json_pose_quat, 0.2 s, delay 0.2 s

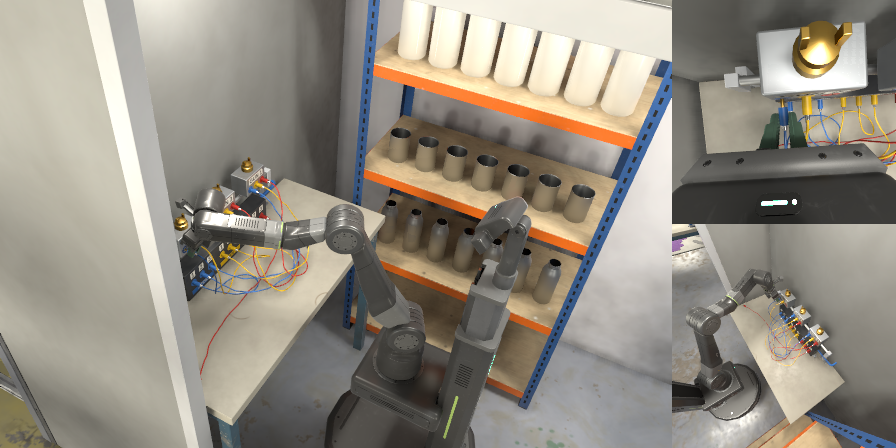R 674 203 1026, 37 0 -93, 0 -100 0, 12. Base. Camera -249 1150 2256, 33 -68 -66, -88 -47 4
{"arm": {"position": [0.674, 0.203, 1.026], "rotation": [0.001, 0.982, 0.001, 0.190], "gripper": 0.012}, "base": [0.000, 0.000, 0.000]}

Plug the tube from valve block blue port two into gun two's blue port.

{"arm": {"position": [0.693, 0.203, 1.026], "rotation": [0.000, 0.978, 0.000, 0.206], "gripper": 0.000}}
